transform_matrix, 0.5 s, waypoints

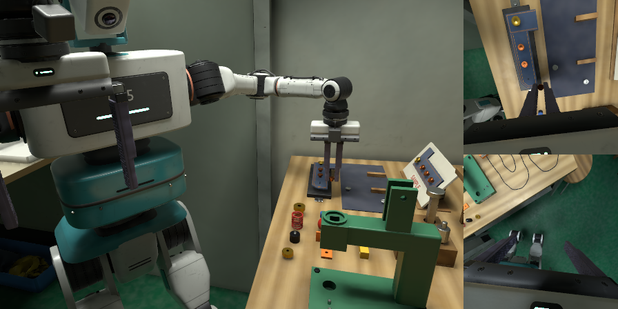R 349 -133 306, 0 0 -100, 0 -100 0, 128. L 228 548 68, 1 1 -100, 79 61 1, 16. Base. Camera 745 -165 485, -77 53 -37, 58 81 -5
right matrix: 1.000 0.000 -0.001 0.349 0.000 -1.000 0.002 -0.133 -0.001 -0.002 -1.000 0.306; gripper: 0.128
left matrix: -0.611 0.791 0.010 0.228 0.791 0.611 0.007 0.548 0.000 0.012 -1.000 0.068; gripper: 0.016
base: 0.000 0.000 0.000

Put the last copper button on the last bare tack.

right matrix: 1.000 0.000 0.000 0.349 0.000 -1.000 0.002 -0.133 0.000 -0.002 -1.000 0.306
left matrix: -0.611 0.792 0.003 0.200 0.792 0.611 0.002 0.538 0.000 0.004 -1.000 0.065; gripper: 0.011
